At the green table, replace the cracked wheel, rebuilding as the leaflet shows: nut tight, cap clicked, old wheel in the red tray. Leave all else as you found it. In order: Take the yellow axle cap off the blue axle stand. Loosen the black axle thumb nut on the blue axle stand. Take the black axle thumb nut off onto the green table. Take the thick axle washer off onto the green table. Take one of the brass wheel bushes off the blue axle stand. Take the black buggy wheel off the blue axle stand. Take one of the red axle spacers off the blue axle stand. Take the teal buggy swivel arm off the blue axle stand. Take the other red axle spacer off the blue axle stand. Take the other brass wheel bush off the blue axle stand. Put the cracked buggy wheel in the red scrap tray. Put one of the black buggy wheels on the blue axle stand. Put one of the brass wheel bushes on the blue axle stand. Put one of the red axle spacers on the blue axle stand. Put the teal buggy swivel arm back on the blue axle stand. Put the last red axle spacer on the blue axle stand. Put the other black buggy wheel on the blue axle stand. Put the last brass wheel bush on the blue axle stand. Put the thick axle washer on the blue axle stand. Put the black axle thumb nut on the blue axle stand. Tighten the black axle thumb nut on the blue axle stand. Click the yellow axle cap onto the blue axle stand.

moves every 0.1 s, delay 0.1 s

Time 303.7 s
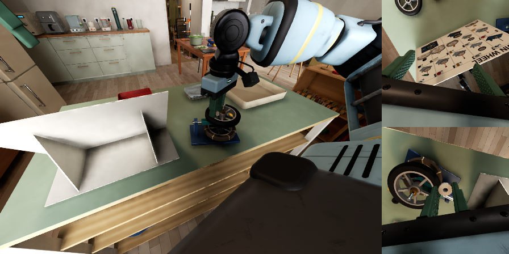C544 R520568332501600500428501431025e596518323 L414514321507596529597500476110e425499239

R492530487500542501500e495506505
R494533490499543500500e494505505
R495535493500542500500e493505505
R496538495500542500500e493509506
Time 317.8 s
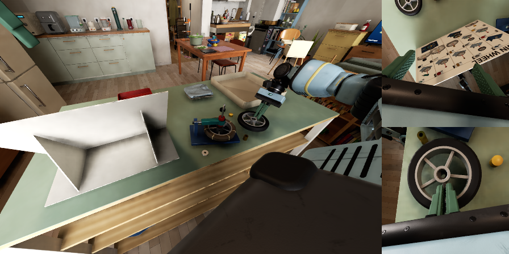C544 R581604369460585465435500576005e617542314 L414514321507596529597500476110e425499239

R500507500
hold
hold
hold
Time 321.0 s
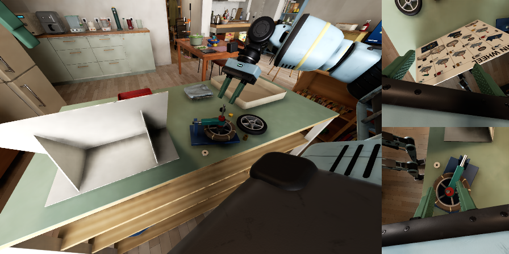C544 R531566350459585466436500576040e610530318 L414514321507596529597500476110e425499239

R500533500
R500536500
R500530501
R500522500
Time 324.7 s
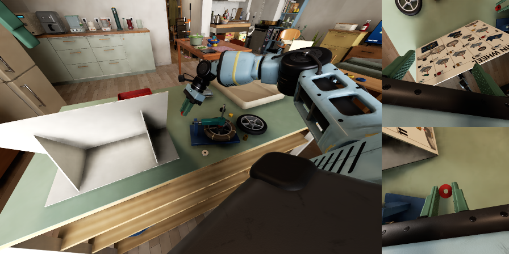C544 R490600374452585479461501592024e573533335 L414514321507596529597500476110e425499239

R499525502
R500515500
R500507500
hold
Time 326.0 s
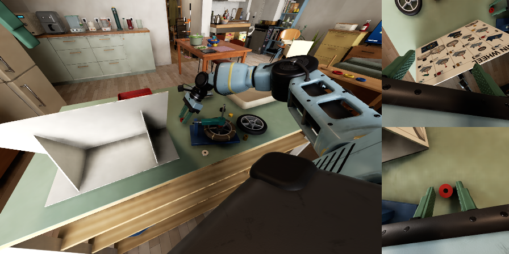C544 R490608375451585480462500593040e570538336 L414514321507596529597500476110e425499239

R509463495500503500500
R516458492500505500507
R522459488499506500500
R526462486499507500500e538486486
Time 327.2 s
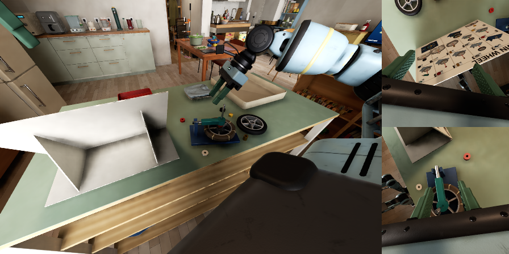C544 R523567355447585495489499599047e613530316 L414514321507596529597500476110e425499239

R523495488499502499500
R513498493500501499500
R505500497
hold
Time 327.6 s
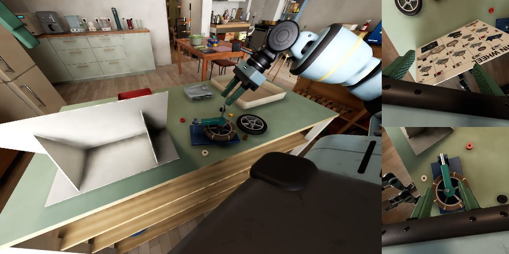C544 R531565351447585497493499600047e621539310 L414514321507596529597500476110e425499239

hold
R499514501
R498528501
R498540501
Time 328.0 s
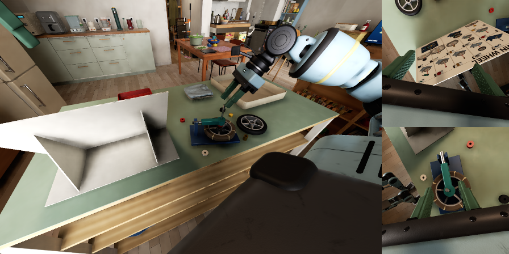C544 R531569351447585496493500600047e621540310 L414514321507595529597500476110e425499239

R499546501
R500539501
R501529500
R500519500
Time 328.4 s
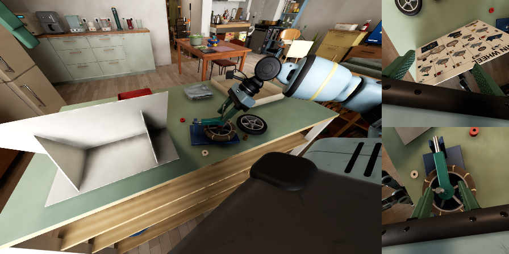C544 R531587351447585496492500600047e622544309 L414514321507596529597500476110e425499239

R500512500
R500507500
hold
hold
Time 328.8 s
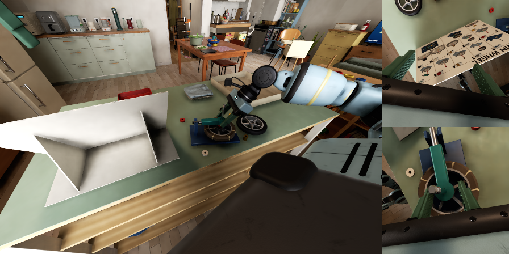C544 R531592351447585496492500600047e623545308 L414514321507596529597500476110e425499239

R500499500500500500460
R500499500500500500460
R500500500500500500460
R500500500500500500466
R500499501
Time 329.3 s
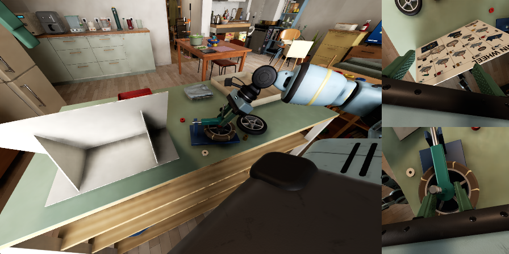C544 R531591351447585496492500600033e623545308 L414514321507596529597500476110e425499239

R500490500
R500479500
R500468500
R500462500
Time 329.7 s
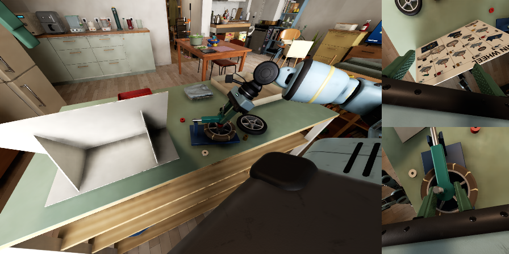C544 R531587351447585496492500600033e623545308 L414514321507596529597500476110e425499239

R500459499
R500462499
R500470500
R500481500
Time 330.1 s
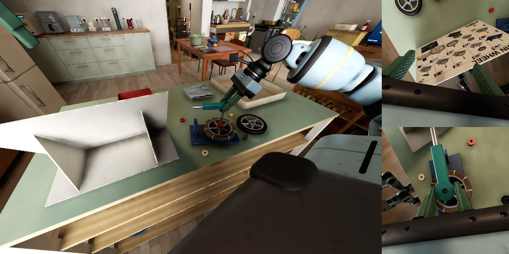C544 R531570351447585496493500600033e621541310 L414514321507596529597500476110e425499239

R500491500
hold
hold
R500498513500498500500
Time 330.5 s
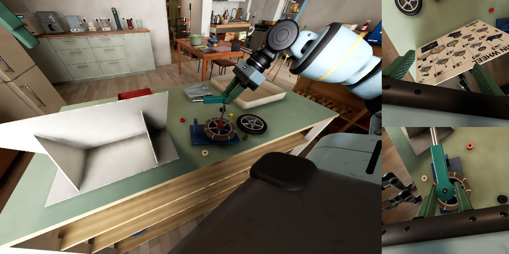C544 R531565351447585496493500600033e621538310 L414514321507596529597500476110e425499239

R499498528500497500500e488487511
R498507539500495500500
R498518544500492501500
R498526543500491501500
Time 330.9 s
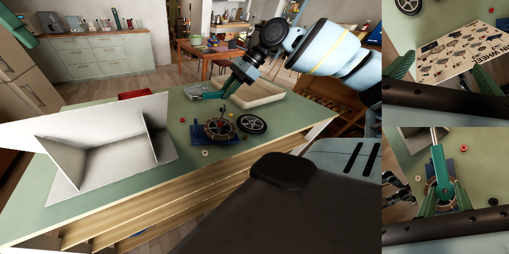C544 R531566361448585493488500599033e615534314 L414514321507596529597500476110e425499239

R499535537501491500500
R499542531501490500500
R499546525501490501500
R499550518501492501500
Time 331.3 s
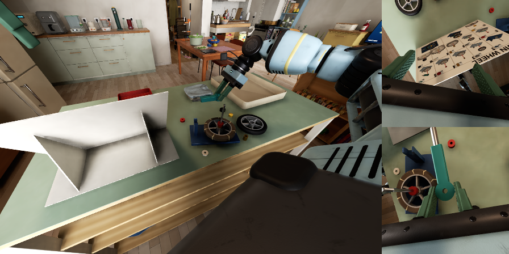C544 R531581378449585485473501596033e603530323 L414514321507596529597500476110e425499239

R500550511501493500500
R500545506500495500500
R500537502500498500500
R500525500
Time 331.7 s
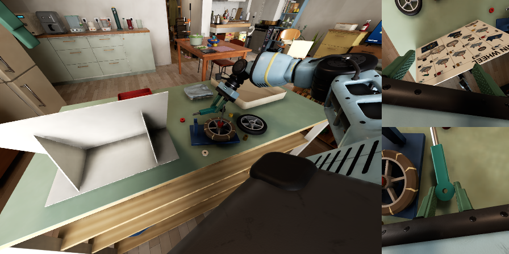C544 R531602383451585479462501593033e593536329 L414514321507596529597500476110e425499239

R500515500
R500506500
hold
hold
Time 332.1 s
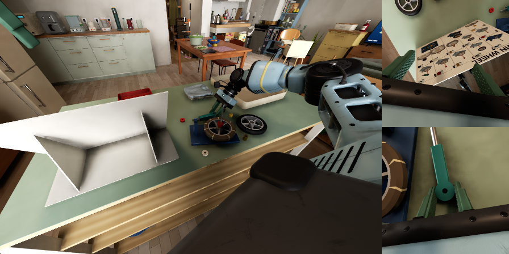C544 R531609384451585480462500592033e592538330 L414514321507595529597500476110e425499239

R501502500500500500515
hold
hold
hold
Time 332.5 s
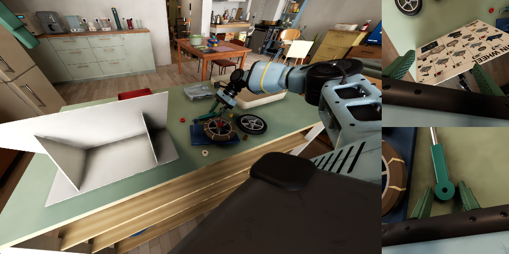C544 R531610383451585480462500592048e592538330 L414514321507596529597500476110e425499239

R500498499
R500490499
R500480500500499500500
R500468497500498500500
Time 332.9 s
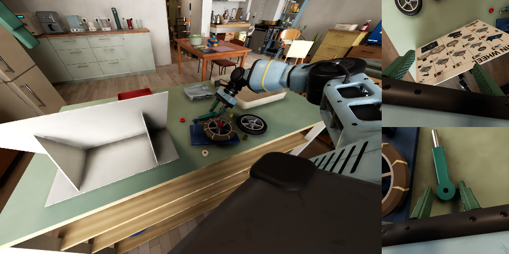C544 R531607383451585480462500592048e592538330 L414514321507596529597500476110e425499239

R500458493500496500492
R501455486500493500500
R501455481500492500500
R501457476500491499500e513490491
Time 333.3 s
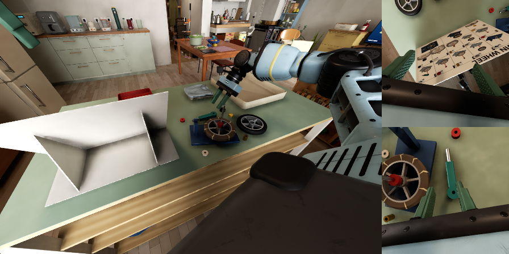C544 R531589379452585476455499589040e596532327 L414514321507596529597500476110e425499239

R501459471500490500500
R501463467499490500500
R501467464499491499500
R501474462500492500500
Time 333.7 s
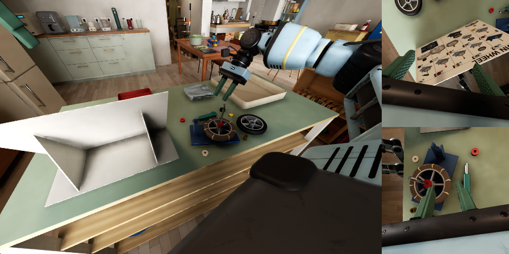C544 R531571366456585470443500582040e602528323 L414514321507596529597500476110e425499239

R501482462500493500500
R501492469499495500500
R500500480499497500500
R499502490
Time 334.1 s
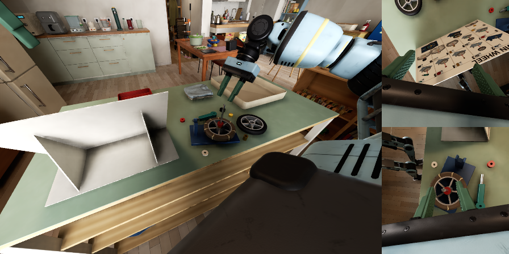C544 R531565352459585467436499577040e609528319 L414514321507595529597500476110e425499239

hold
hold
hold
R501511500
R502523500
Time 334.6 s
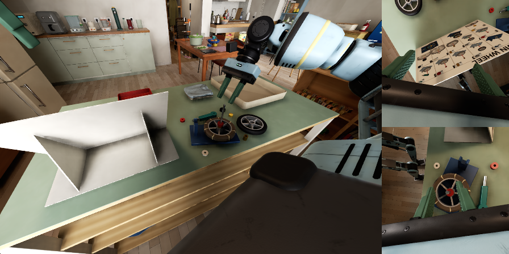C544 R531565350459585466435500576040e610529318 L414514321507596529597500476110e425499239

R502534501
R501540501
R500540501
R499537500
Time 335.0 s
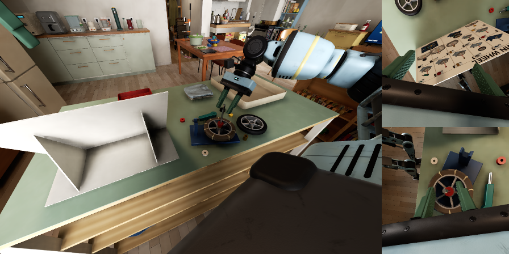C544 R532579350460585466435500576040e611532318 L414514321507596529597500476110e425499239

R499529500
R500520500
R500513501
R500510500
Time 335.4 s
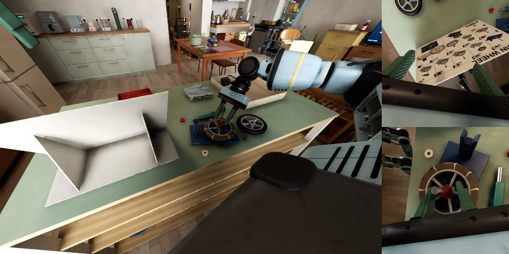C544 R531592350460585466435500576040e611535318 L414514321507596529597500476110e425499239

R500505500
R500502500e501504500
hold
R501500500500501500460
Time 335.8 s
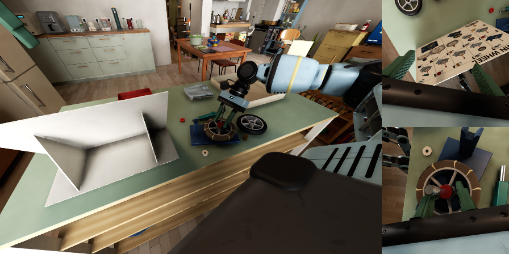C544 R531594350459585466435500576040e611536319 L414514321507596529597500476110e425499239

hold
R500500500500500500500
hold
R500498500
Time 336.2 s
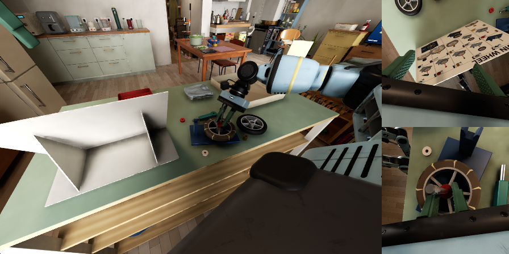C544 R532594350459585466436500577024e611536319 L414514321507596529597500476110e425499239

R500489500
R500478500
R500466500
R500458500
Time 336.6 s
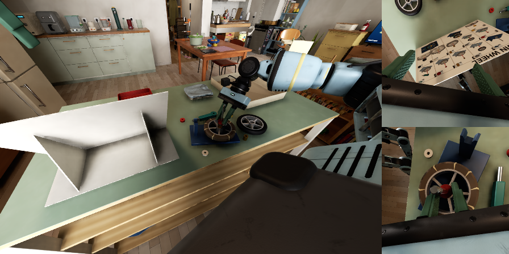C544 R532590350459585466436500577024e611535318 L414514321507596529597500476110e425499239

R500456499
R500459499
R500468499
R500480499
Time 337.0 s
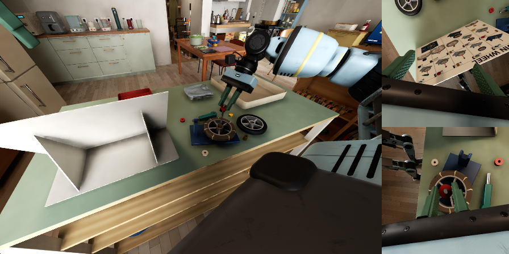C544 R532571350459585466436500577024e611531318 L414514321507596529597500476110e425499239

R500491500
R500497500500499500500
R500500500
hold
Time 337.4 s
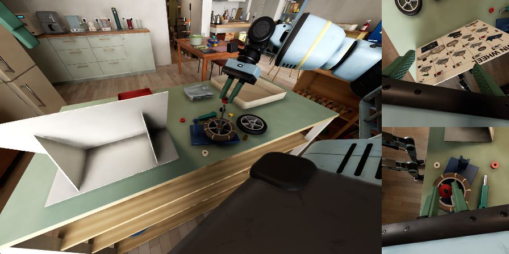C544 R532565350459585466435500576024e610529318 L414514321507596529597500476110e425499239

R502500501
R510500504500501500500
R519501508500502500500
R531505513500503500500
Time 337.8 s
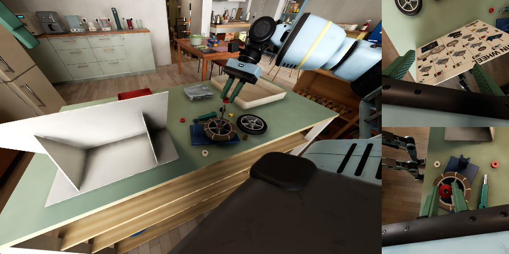C544 R533565351459585466436500577024e611529317 L414514321507596529597500476110e425499239

R539510517500504500500
R543514519500505500500
R544517519500505500500
R543519518500506500500
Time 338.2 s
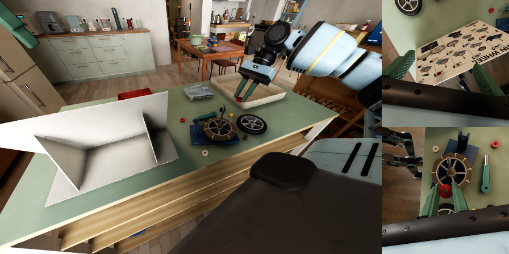C544 R549569358457585468440500580024e617536313 L414514321507595529597500476110e425499239

R542519518500506499500
R541520519500506499500
R541522519500507500500
R540523518501507500500
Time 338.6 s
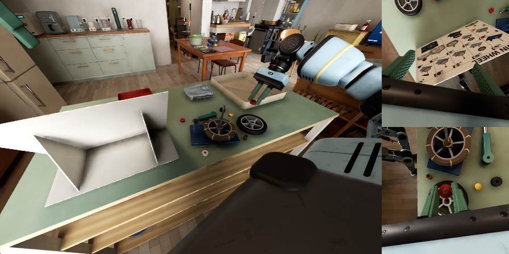C544 R568578366454584472448500585024e621541310 L414514321507595529597500476110e425499239

R541525518501507499500
R539527517500506499500
R536529517500505500500
R530533515501505500500
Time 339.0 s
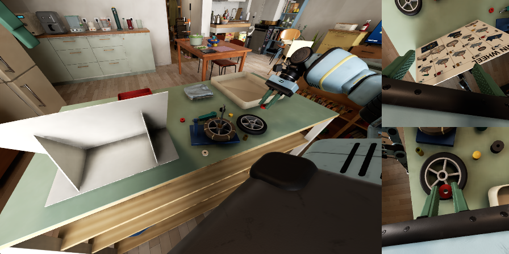C544 R586589373452585477457501590024e621543310 L414514321507595529597500476110e425499239

R525536513501504499500
R515534508
R505528504501501500500e494504506
R500521501e498507503 Le501501501
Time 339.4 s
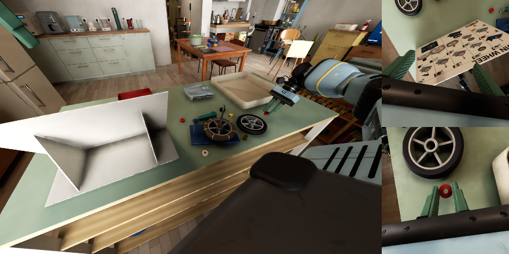C544 R597604378451585479461500592024e617542314 L414514321507596529597500476110e425499239

R500513500500501500500
R500506500
hold
hold
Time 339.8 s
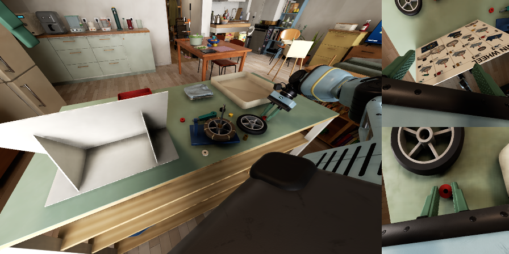C544 R598609378451585480462500593024e616543315 L414514321507595529597500476110e425499239

hold
R500503500500500500516
hold
hold
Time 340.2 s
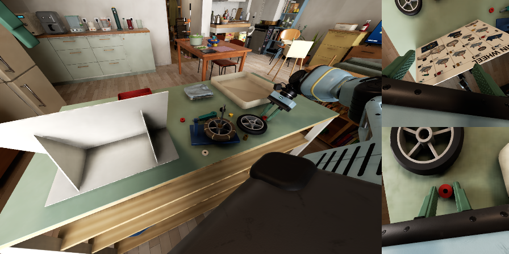C544 R598609378451585480462500593037e616543315 L414514321507596529597500476110e425499239

R500502498
R500500498
R500493498
R498482498
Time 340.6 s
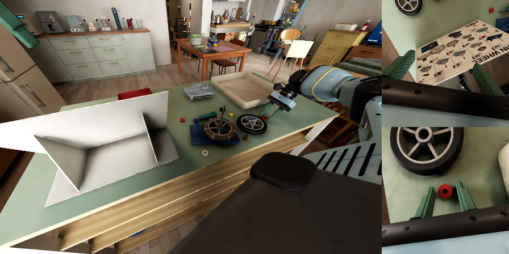C544 R598609378451585480462500593040e616543315 L414514321507596529597500476110e425499239

R489473494500498500500
R478470489500497500492
R469469486500496500500
R463470483499495500500
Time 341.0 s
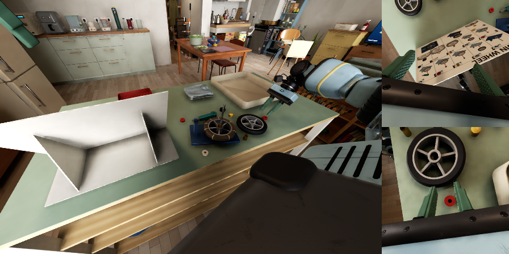C544 R591598375451585479460500592032e620544311 L414514321507596529597500476110e425499239

R460471482499494500500
R459472482500493500500
R458473481500493500500
R458474481499492500500
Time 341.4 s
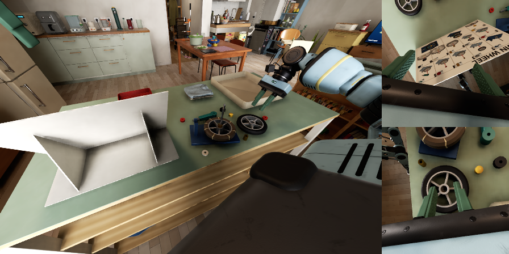C544 R572585368454585475451500587032e622544309 L414514321507596529597500476110e425499239

R458474481499492500500
R456475481500493500500
R456476481500494501500
R457478481499494501500e487485511
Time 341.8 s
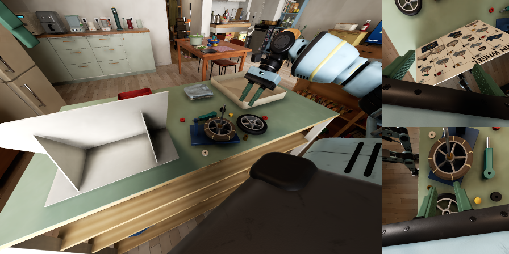C544 R553574359458585470442500581032e619538312 L414514321507596529597500476110e425499239

R457480481499495500500
R459483483500496500500
R468489487500497501500
R480496491500498501500
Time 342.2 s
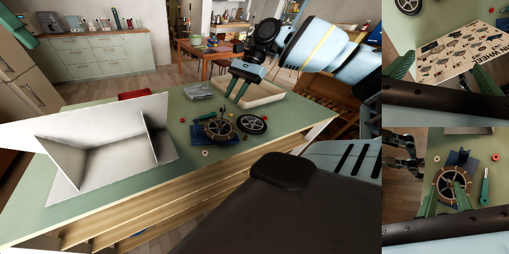C544 R535566352460585467436500577032e613531317 L414514321507596529597500476110e424499239

R491500496
hold
hold
R500500500
R500502500
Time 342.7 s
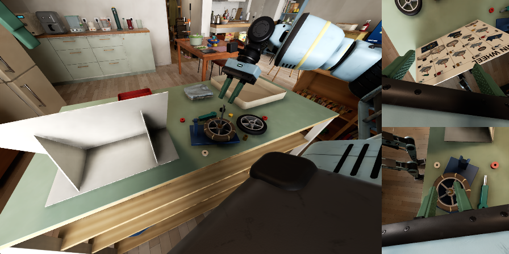C544 R531565350459585466435500576032e610529318 L414514321507596529597500476110e424499239

R500511500
R500523501
R500535501
R500542501
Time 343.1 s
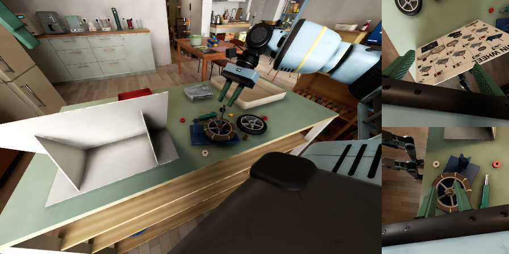C544 R531571350460585466435500576032e611531318 L414514321507596529597500476110e424499239

R500544501
R499541500
R499531500
R500522501
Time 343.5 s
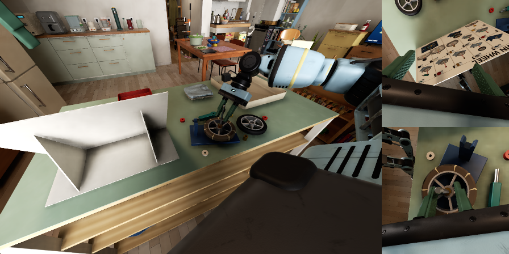C544 R531589350460585466435500576032e611535318 L414514321507596529597500476110e424499239

R500515501
R500510500
R500505500
hold
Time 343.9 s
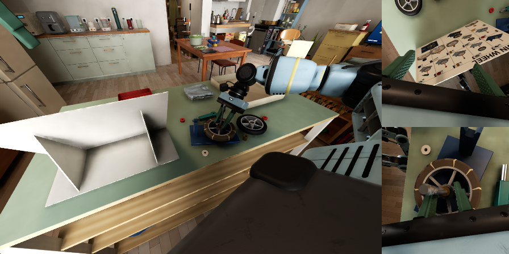C544 R531597350460585466435500576032e610536319 L414514321507596529597500476110e424499239

hold
R500500500500500500468
hold
hold
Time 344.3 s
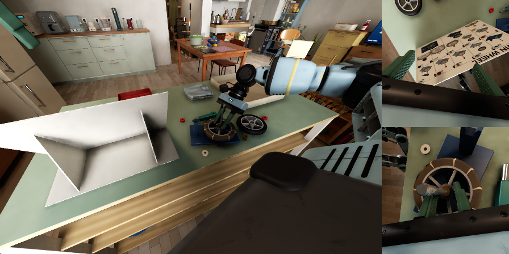C544 R531597350460585466435500576024e610536319 L414514321507596529597500476110e424499239

hold
R500495501
R500486501
R499475500
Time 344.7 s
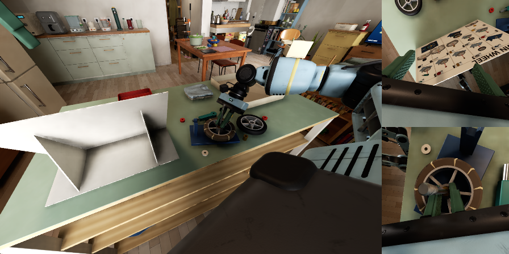C544 R532596350460585465435500576016e610536319 L414514321507596529597500476110e424499239

R500465500
R500459500e501494498
R500458500e500495499
R500459499
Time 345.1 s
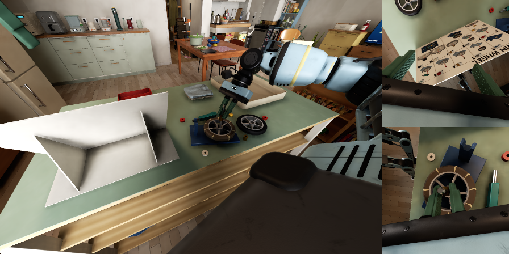C544 R532582350459585466435500576016e611533318 L414514321507595529597500476110e425499239

R500461499
R500468500
R500478500
R500488500
